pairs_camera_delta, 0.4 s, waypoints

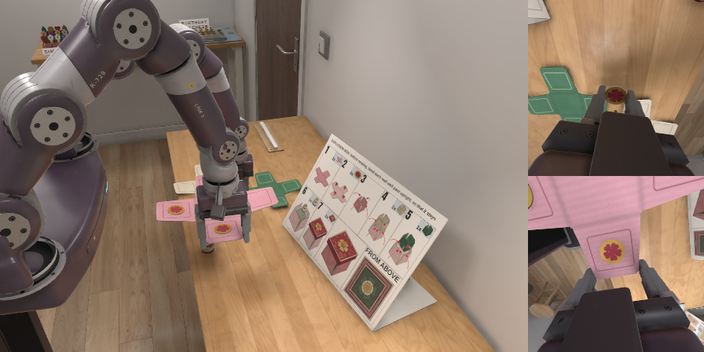R -82 128 933, 0 84 54, 98 -11 17, 79. L -79 53 1346, 1 84 55, -99 6 -8, 37. Base. Camera 835, -1 -84 -55

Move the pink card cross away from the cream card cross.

R: position x=+1 y=-1 z=+2 rotation rx=-0.2 ry=+0.0 rz=+0.0 grip=-6 | L: position x=+1 y=+0 z=+2 rotation rx=-0.1 ry=+0.0 rz=+0.0 grip=-2 | base forward=-6 left=-9 turn_left=-0.2
